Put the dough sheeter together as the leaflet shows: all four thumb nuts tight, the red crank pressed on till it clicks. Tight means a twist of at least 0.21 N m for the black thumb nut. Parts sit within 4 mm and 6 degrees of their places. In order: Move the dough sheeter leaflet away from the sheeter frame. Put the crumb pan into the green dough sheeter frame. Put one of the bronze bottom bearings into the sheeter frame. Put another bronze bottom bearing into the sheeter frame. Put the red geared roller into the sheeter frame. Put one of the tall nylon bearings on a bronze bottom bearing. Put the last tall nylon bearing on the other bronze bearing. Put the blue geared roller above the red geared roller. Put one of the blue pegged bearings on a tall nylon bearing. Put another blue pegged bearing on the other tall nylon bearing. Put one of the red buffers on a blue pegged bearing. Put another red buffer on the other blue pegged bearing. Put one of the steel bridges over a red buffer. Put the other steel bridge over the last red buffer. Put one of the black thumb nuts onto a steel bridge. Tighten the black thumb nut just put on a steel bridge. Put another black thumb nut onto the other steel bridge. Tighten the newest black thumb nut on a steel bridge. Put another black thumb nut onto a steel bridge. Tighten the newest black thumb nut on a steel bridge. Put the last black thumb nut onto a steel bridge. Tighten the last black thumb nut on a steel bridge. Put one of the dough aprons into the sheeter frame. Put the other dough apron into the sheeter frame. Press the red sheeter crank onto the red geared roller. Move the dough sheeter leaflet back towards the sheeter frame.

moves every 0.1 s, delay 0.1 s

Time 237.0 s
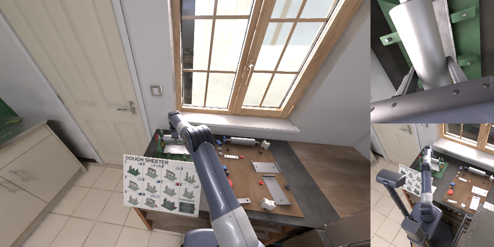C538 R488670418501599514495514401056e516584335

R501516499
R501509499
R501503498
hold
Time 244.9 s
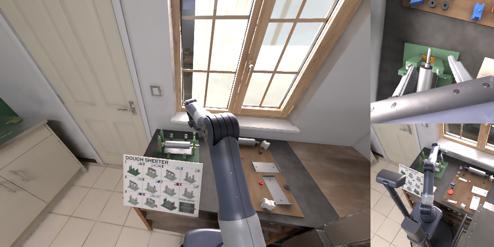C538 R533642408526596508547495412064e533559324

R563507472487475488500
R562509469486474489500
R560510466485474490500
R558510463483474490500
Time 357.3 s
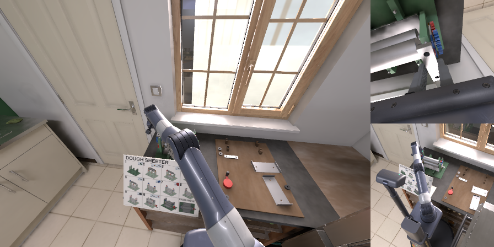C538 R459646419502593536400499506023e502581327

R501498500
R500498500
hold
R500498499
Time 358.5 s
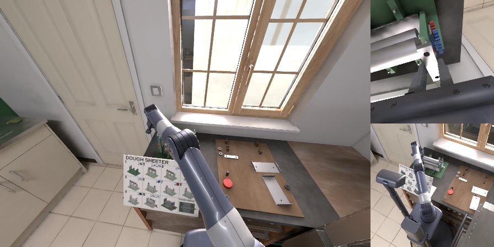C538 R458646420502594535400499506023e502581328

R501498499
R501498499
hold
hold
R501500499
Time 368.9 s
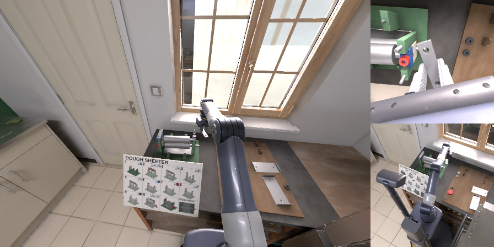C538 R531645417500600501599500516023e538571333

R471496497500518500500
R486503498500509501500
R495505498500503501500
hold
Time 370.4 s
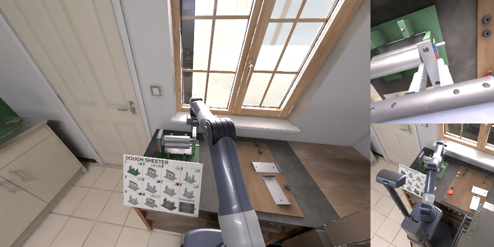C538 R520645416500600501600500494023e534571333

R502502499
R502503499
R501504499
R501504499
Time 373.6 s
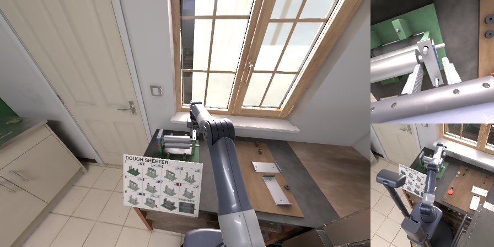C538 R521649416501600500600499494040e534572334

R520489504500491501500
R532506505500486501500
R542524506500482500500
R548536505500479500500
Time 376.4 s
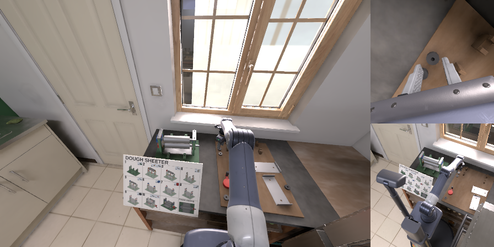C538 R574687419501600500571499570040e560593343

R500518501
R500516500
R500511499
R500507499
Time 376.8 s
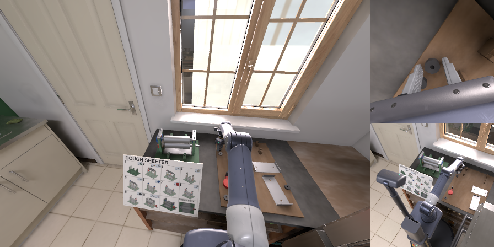C538 R574694419501600500571499570040e560597344

hold
hold
hold
hold
R500499499500500501478
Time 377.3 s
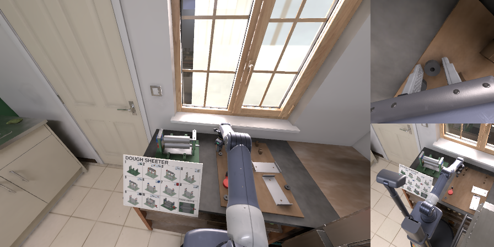C538 R574695419501600500571499570040e560598344

hold
hold
hold
hold
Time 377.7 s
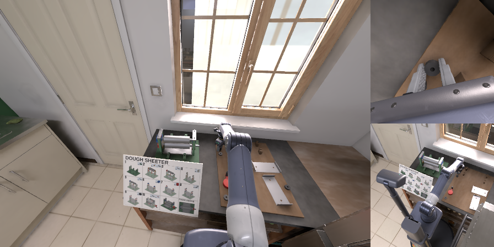C538 R573695419500600500571500570027e561598344

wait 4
R500495499
R500490499501499500500
R497480499501496500500
R492473500500491500500
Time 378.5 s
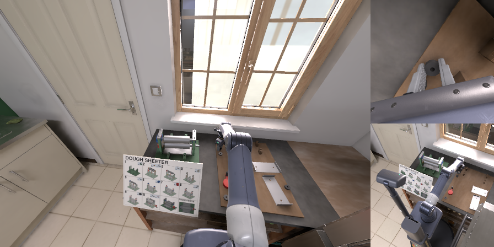C538 R573692419500600501570500571027e560595343

R484467500500482500500
R476465500500473500500
R470466499500466500500
R465468498500460500500
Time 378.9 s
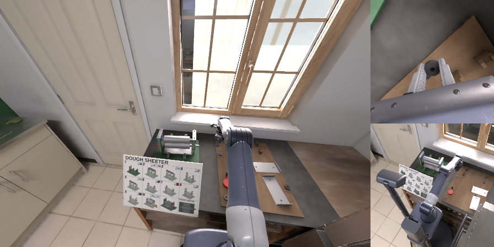C538 R565678420500600501544499590027e555585341

R464469496500459500500
R464469495500459500500
R465470493500459500500
R466470492500459500500
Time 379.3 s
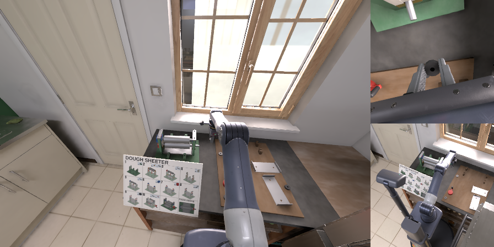C538 R549665418500600501484499599027e547576337

R466469489500459500500
R466469488500459500500
R467469486500459501500
R468470485500459501500
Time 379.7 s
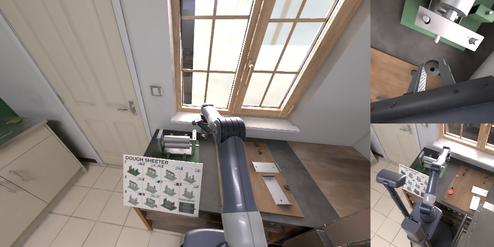C538 R534652414500600501429500570027e539567332

R471475485500463500500
R475481486500468500500
R483492489500477501500
R490501493500485501500
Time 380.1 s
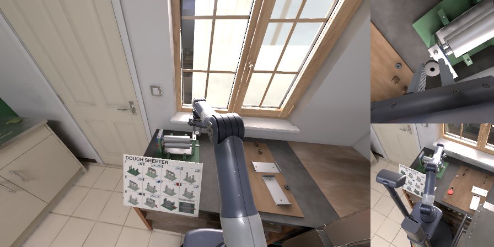C538 R522642408500600501403500525027e535562327

R496506496500493500500
R499507498
hold
R501500499
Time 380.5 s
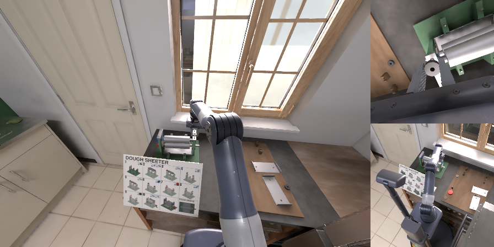C538 R520645407500600500401500516027e534562327

hold
hold
R501499499
hold
R502499499
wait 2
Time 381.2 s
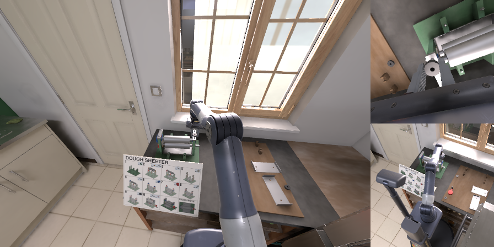C538 R521645407500600501401500516027e534562327

hold
R500500498
R500501498
R500503498
R500504498
R500504498
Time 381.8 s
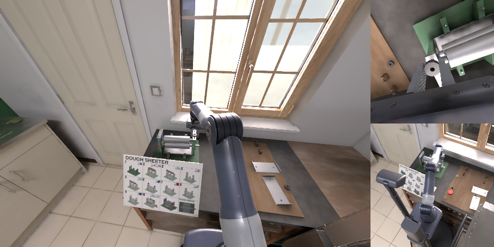C538 R520646407500600501401500516027e534562327

R501504499
R501505499
R501505499
R501505499
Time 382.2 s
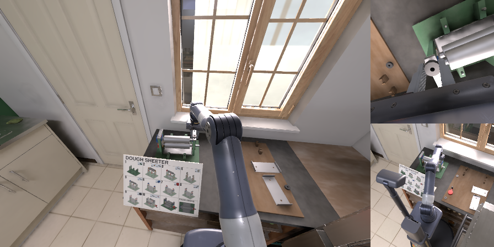C538 R520648407500600500401500516027e534563327

R501505499
R501499499
hold
hold
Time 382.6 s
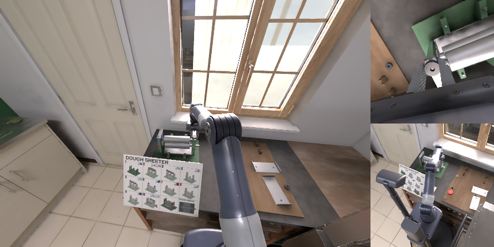C538 R520649407500600500401500516027e534563327

hold
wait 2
R502499499500523500500
R502499499500545500500
R502499499500553500500
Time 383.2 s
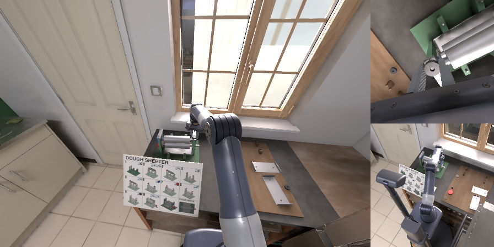C538 R520649407500600501412499547027e534563327

R502499499500555500500
R502499499500556500500
R502499499500555500500
R502499499499554500500
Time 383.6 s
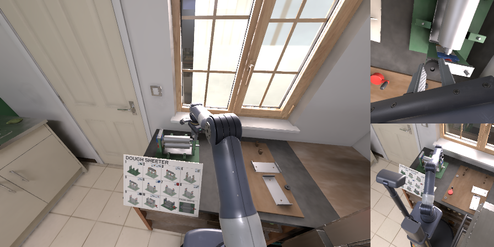C538 R520649407500600501475499597027e534563327

R502499499499554500500
R502499498500555500500
R503499498499555500500
R502499498499555500500
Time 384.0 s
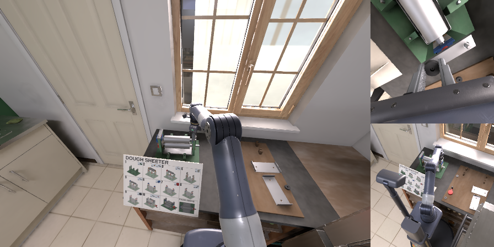C538 R520649407500600501553499585027e534563327

R502499498499555500500
R502499497499555500500
R502499497499555501500
R502499497499555501500
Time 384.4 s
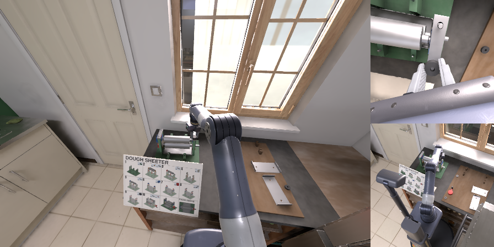C538 R520649407500600501598500519027e534563327

R502499497499555501500
R501499497499555501500
R501499497499555501500
R501499497499555501500
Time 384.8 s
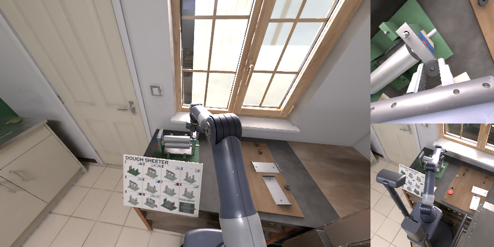C538 R520649407500600501581500441027e534563327

R501499497499555501500
R501499498499555501500
R500499498500554501500
R500499498500554501500
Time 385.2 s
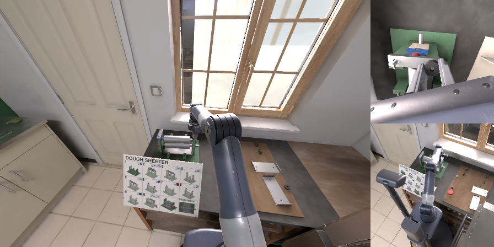C538 R520649407500600501512501401027e534563327

R500499498500554501500
R500499498500554501500
R500499499500554501500
R501499499500555501500
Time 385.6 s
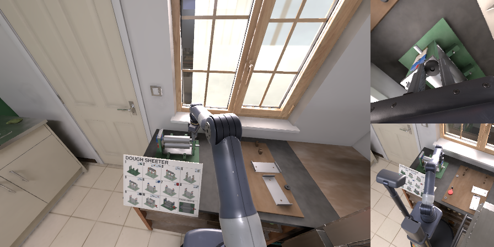C538 R520650407500600501435501424027e534563327

R501499499500551501500
R501499499500532501500
hold
hold
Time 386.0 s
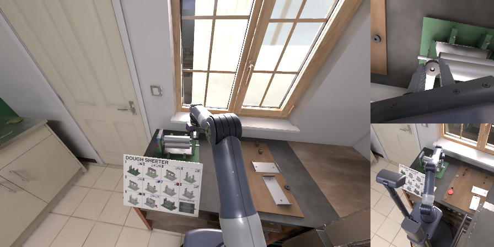C538 R520650407500600501407500463027e534563327

R501499499500500501500
R501499499500500500510
hold
R500499499500500501500
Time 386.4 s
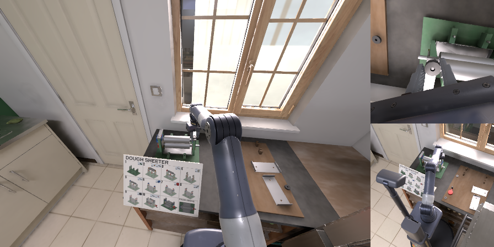C538 R520650407500600501407501463037e534563327

hold
R501499499500496500500
R501499499500475500500
R501499499500454500500
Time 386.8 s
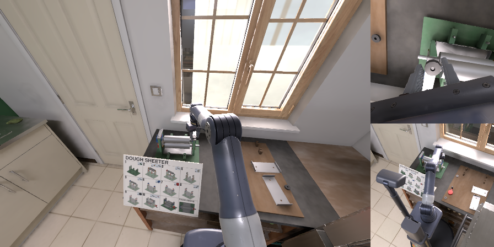C538 R520650407500600501414500449037e534563328

R501499499500444500500
R500499499501442501500
R500499498501441501500
R501499498500441500500
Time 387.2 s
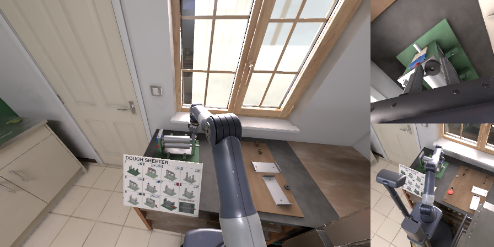C538 R520650407499600501484501401037e534563327

R501499499500442500500
R501499499501441500500
R501499499501441500500
R501499499500441500500
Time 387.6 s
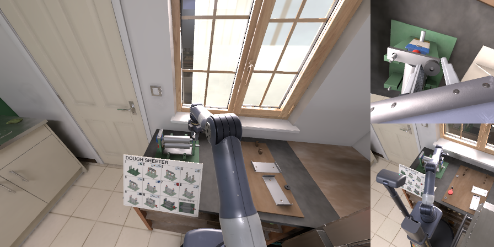C538 R520650407500600501566501425037e534563327

R501499499500441500500
R501499499500442500500
R500499498501442500500
R500499499501441500500
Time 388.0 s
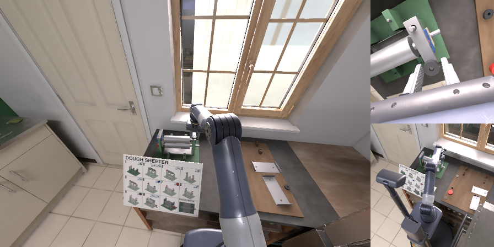C538 R520650407500600501600500503037e534563327

R501499499500441500500
R501499499500441500500
R501499499500442500500
R501499498501442500500
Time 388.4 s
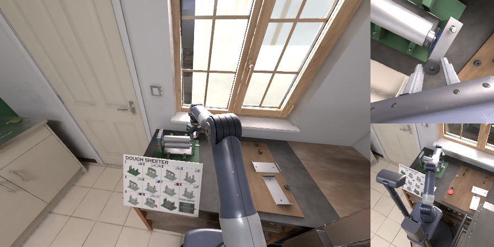C538 R520650407500600500561500579037e534563328

R500499498501441500500
R500499499500441500500
R501499499500442500500
R501499499500442500500
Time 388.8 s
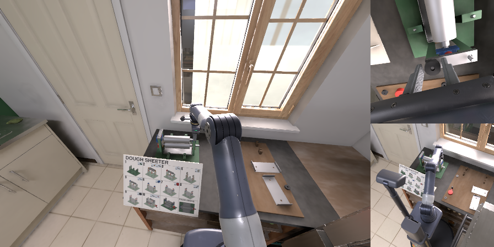C538 R520650407500600500477500597037e534563328

R501499499501441500500
R501499499501441500500
R501499499500442500500
R501499499500445500500
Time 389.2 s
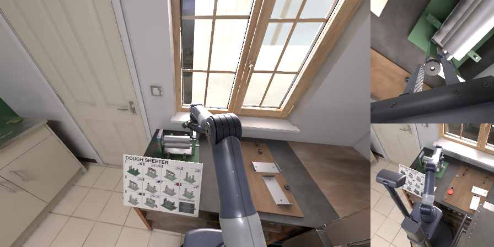C538 R520650407500600500410500544037e534563328

R500499499500466501500
R500499498500488501500
R501499498
hold
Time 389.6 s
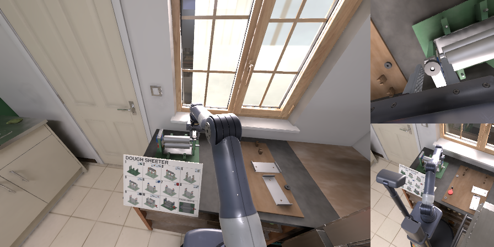C538 R520650407499600500401499514037e534563328

R501499499501501500485
hold
R501499499500500500500
hold
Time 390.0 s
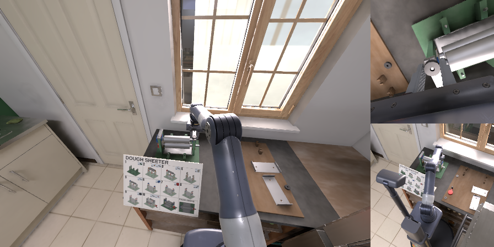C538 R520650407499600501401499515029e534563328

R501498499500504500500
R501499499500523500500
R501499499500543500504
R501499499500553500500
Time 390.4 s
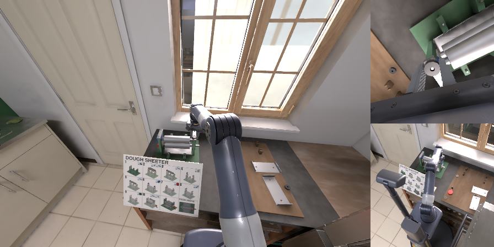C538 R520650407499600501412499547029e534563328

R502499499499554500500
R502499499499554500500
R502499498499554500500
R502499498499554499500
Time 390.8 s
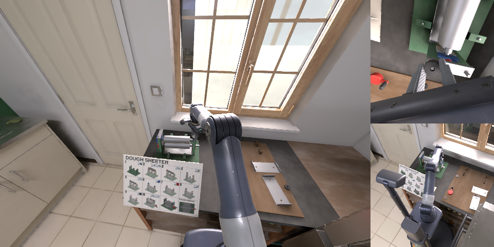C538 R520650407499600501473499596029e534563328

R502499498499555499500
R502499498499555500500
R502499498499555500500
R502499498499554500500
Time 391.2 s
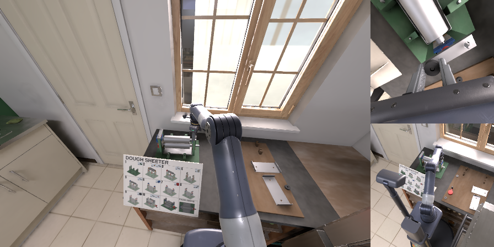C538 R520650407499600501553499585029e534563327

R502499498499555500500
R502499498499555500500
R502499498499554500500
R501499498499555500500
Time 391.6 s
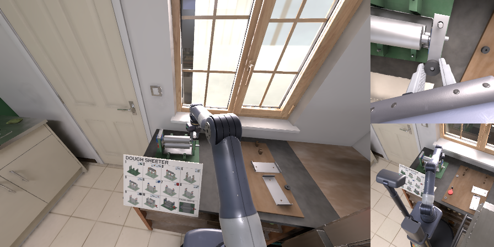C538 R520650407500600501598500519029e534563327

R501499498499555500500
R501499498500555501500
R501499498500555501500
R501499498499554500500
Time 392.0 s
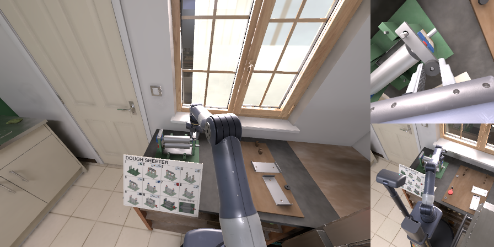C538 R520650407500600501580501440029e534563327

R501499498499554500500
R501499498500555500500
R501499498500555500500
R501499498499555500500
